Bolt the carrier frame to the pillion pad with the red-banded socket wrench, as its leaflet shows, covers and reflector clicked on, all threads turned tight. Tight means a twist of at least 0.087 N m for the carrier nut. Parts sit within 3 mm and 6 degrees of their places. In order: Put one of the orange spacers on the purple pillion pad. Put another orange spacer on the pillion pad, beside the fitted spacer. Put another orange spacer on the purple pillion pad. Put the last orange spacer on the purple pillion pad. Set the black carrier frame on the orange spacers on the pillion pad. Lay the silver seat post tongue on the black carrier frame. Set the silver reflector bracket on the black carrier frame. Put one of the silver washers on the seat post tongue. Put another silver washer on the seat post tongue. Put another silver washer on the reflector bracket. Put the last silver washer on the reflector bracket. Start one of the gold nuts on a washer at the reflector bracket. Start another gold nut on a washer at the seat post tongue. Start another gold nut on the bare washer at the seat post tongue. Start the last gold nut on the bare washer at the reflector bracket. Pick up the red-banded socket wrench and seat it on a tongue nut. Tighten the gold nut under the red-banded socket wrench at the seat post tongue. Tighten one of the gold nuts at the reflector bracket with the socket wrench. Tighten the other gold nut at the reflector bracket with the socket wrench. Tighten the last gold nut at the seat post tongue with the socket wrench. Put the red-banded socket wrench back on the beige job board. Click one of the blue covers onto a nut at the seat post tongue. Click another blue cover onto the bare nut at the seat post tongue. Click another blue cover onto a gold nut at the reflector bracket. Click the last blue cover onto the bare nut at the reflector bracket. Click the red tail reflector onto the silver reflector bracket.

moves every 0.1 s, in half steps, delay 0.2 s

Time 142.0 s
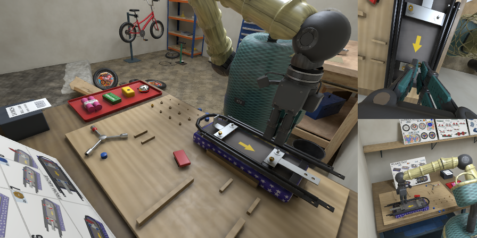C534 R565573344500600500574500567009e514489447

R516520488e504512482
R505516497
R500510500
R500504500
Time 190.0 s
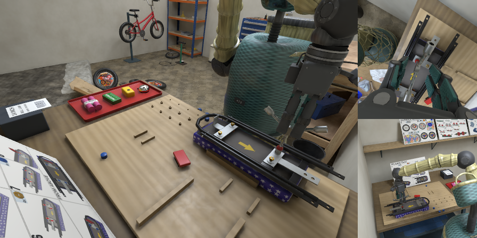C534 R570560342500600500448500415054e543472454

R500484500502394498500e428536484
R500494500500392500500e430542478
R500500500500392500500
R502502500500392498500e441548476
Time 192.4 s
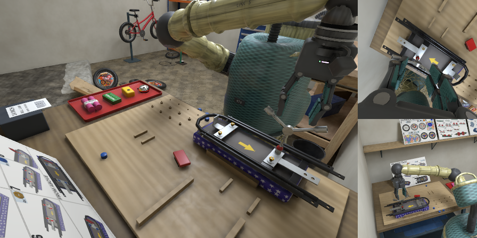C534 R570553341500600500409500541054e494529428

R500512500500420498500e504444529
R500528502500452500500e500452528
R500548502e492490513
R498556498e486518502
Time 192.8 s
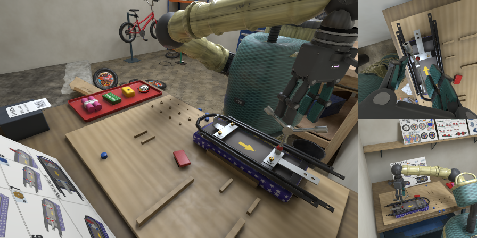C534 R570554341500600501404500471054e495527429

R498548500
R500524502
R502506502
R500500500
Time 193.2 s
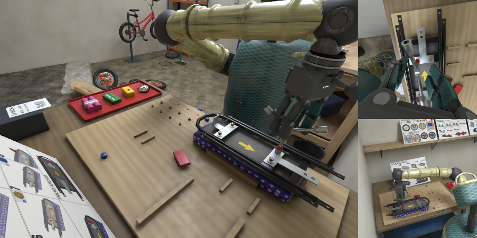C534 R570565341500600501407500465054e493527430

hold
R500500500500506500460
R500500500500532500460
R500500500500560500460e505478509
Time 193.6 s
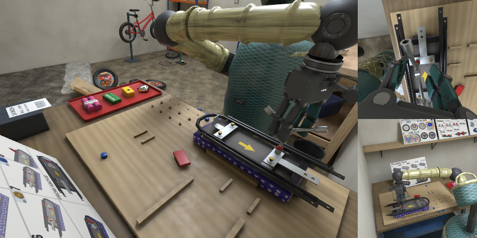C534 R570566342500600501406500465054e492528430

R500498500500584502476e508470513
R500498500500600502497
R502498500500606502500e515454520
R500498500500608502497
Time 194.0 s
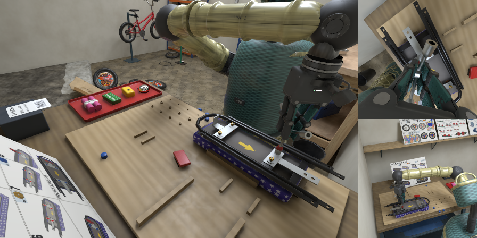C534 R570566342500600501401500516012e494523432

R500498500500608502500e520452519
R500498500500606502500
R500498500500606502500e525450522
R500498500500608502500
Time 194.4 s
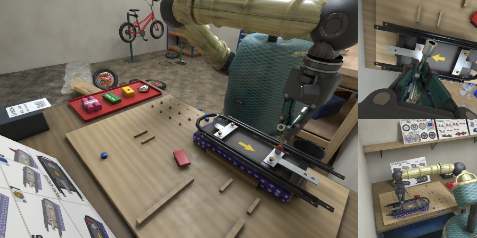C534 R570566342500600501445499583011e498512436

R500498500500608502500e535448521
R500496500500610502500
R500496500500612502500e543446522
R500496500500612502500
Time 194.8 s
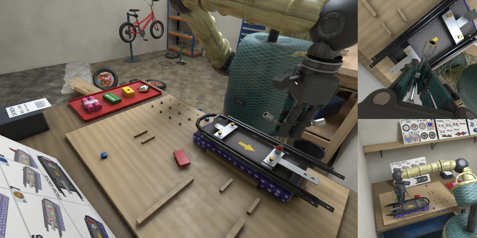C534 R570566342500600501524499597011e504501441

R500498500500612502500e556448522
R500498500500612502500
R500498500500612502500e566450521
R502496500500612502500
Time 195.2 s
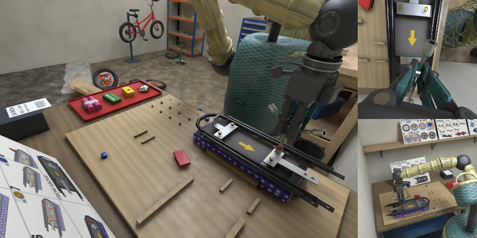C534 R570566342501600501590499544011e515489446

R500496500500612502500e574456518
R500498500500612502500
R500498500500612502500e583462516
R502498500500612502500
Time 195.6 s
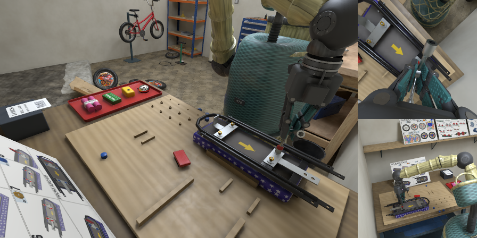C534 R570566342500600501592500460011e531479450

R500498500500606502500
R500498500500594502500e554486505
R500498500500586500500e510498501
R498500500500586500500e494502499
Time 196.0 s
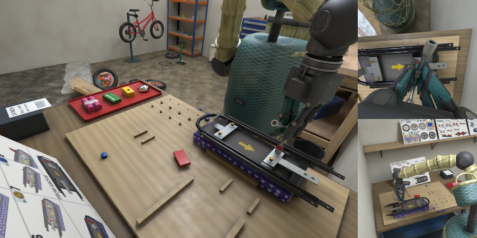C534 R570566342500600501532501405011e550471453

R500498500500586500500e502498500
R500498500500584502500e498500500
R502500500500578502500e472506496
R500500500500560500500e462510497
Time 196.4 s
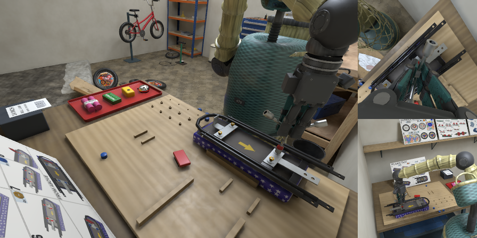C534 R570566342500600500467500405011e551471454

R498500500500530498500
hold
hold
R502498500500498500540
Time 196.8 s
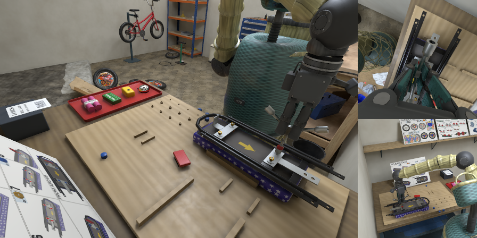C534 R570566342500600501436501423011e546472453

R502498500500500500540
R500500500500500500540
R500500502500500500524
hold
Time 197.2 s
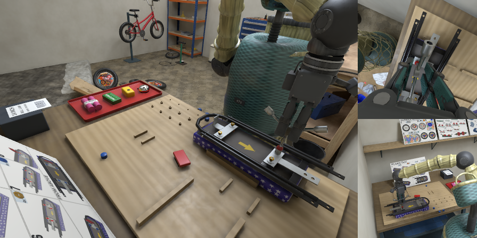C534 R570566342500600501436500423043e547472453

R500500500
R500498500500498500500
R500482500500490500500
R500460500500476500500e479500507
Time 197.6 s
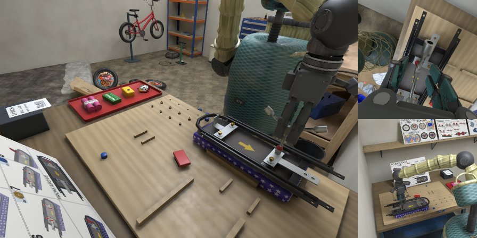C534 R570566342500600501437500423054e547472453

R500450500500452500500e459506504
R500452500500426498500e443514500
R500462500500408498500e434524495
R500476500500398500500e429534486
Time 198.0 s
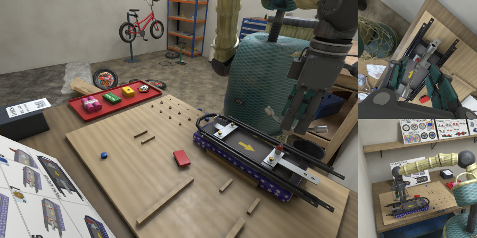C534 R570559342500600500454500411054e542472454

R500490500500394500500e430540482
R500498500500392498500e432542478
R502500500500392498500e437544475
R500500500500392500500e443548476
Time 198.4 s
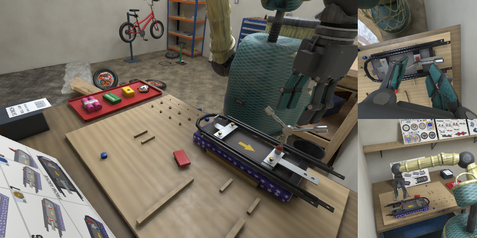C534 R570553342500600500528500404054e527479452

R500502500500392500500
R500502500500392498500e451550475
R502500502500392498500e453552473
R500502500500392500500e459552472
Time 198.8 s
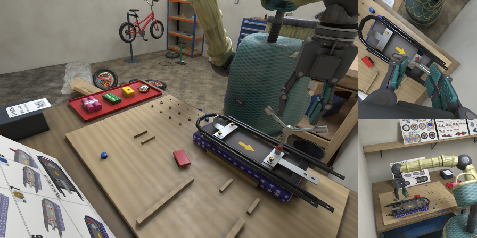C534 R570553342500600500594500466054e514489447

R500502500500392500500
R502502500500392498500e469550474
R502502500500392498500e469554474
R500500500500394500500e475552474
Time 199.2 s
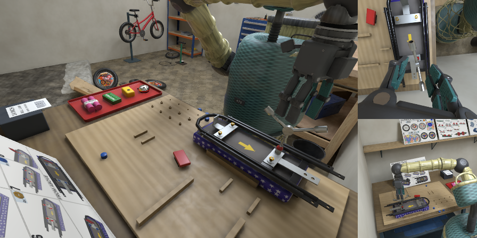C534 R570553342500600500593500537054e505500442

R502500500500392500500
R502502500500392500500e483546475
R500500500500394498500
R500502500500396498500e485546478
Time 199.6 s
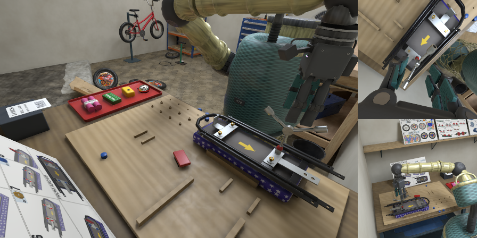C534 R570553342500600500535500594054e499511436

R500500502500396500500e489546476
R500502500500396500500
R502500500500398498500e493538481
R502500502500398498500e495542477
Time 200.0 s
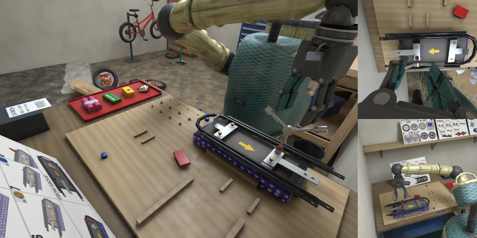C534 R570553342500600500447500585054e496522431

R500502500500396498500e497540479
R500500500500396498500e499536482
R502502500500402500500e501506496
R502506500500410500500e503460519
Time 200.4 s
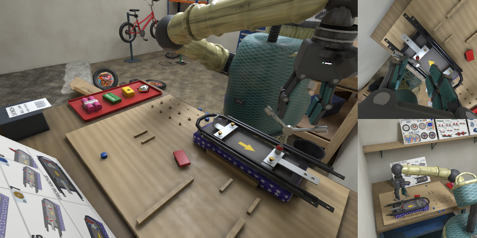C534 R570553342500600501402500522054e494531427

R500518500500436500500e503440533
R498540502498472500500e495470523
R498554500
R500554498500500498500
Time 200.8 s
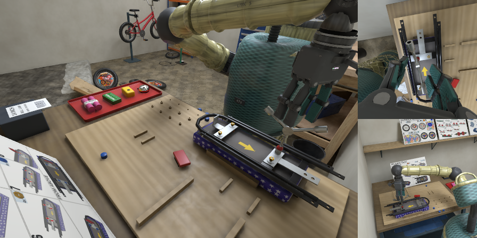C534 R570556342499600501406499466054e495525430

R502538500
hold
hold
hold
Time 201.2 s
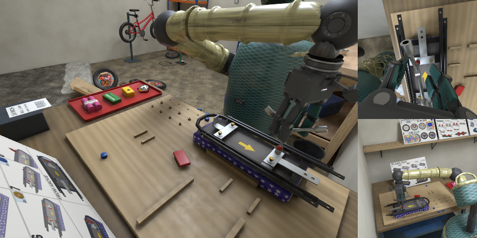C534 R570566342500600501406500465054e492528430

R500500500
R500500500500516500460
R500500500500546502460e505484505
R500498500500574502460
R500498500500594500473e510462516
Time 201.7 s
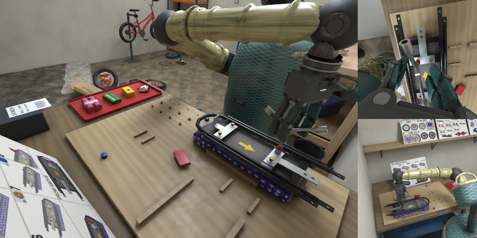C534 R570566342500600500405500470053e492527431

R500498500500604500500e512460516
R500498500500608502500
R500498500500608502500e522450519
R500498500500606502500
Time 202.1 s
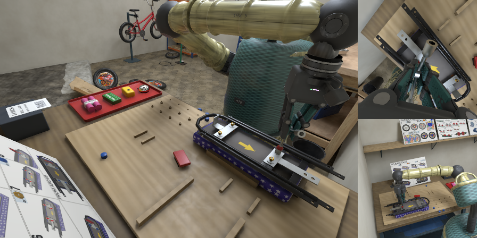C534 R570566342500600501407500536011e495519434

R500498500500606502500e526452520
R500498500500608502500
R500498500500608502500e531450521
R500498500500610502500
